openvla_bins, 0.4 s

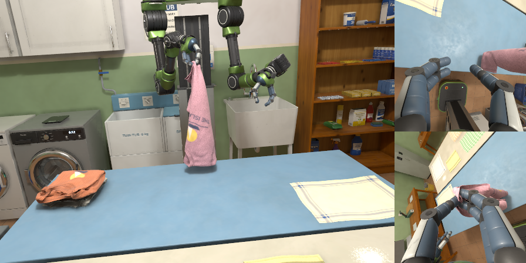R -11 -303 1249, 25 83 -49, -74 50 46, 0, tips 0 -6 145, 12 6 147, -12 3 147. L 319 -146 1374, -18 96 -20, -96 -21 -17, 35, tips 0 27 145, 12 -26 146, -12 -26 146. Base. Camera 1458, -6 -95 -31

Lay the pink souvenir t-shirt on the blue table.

128 128 128 128 128 128 0 128 128 128 128 128 128 128 128 128 93 121 131 99 157 139 77 128 128 128 128 127 128 128 128 128 128 128 128
